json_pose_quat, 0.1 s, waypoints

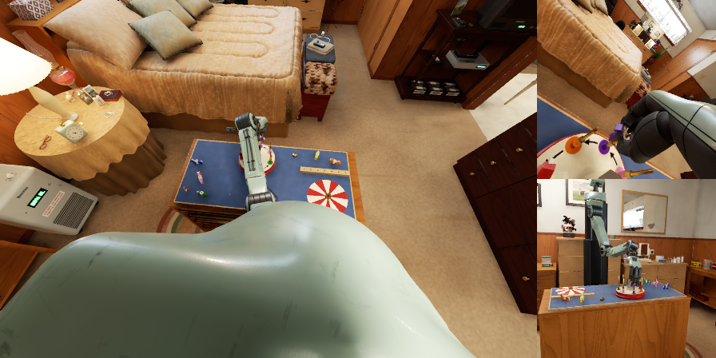R 677 312 892, 8 -12 -99, 99 15 6, 11, tips 19 40 149, 31 70 151, 8 72 150, -14 51 68. Base. Head 21 62. Camera 70 24 1636, 45 17 -88, 37 -93 0
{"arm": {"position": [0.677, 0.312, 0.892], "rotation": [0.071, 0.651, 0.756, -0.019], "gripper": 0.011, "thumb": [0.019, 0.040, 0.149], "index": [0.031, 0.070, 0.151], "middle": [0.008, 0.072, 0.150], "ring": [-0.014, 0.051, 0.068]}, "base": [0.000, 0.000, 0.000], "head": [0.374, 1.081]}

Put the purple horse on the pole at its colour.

{"arm": {"position": [0.677, 0.312, 0.868], "rotation": [0.075, 0.653, 0.753, -0.020], "gripper": 0.000, "thumb": [0.021, 0.048, 0.147], "index": [0.030, 0.065, 0.149], "middle": [0.008, 0.067, 0.148]}, "base": [0.001, 0.000, 0.001], "head": [0.357, 1.081]}
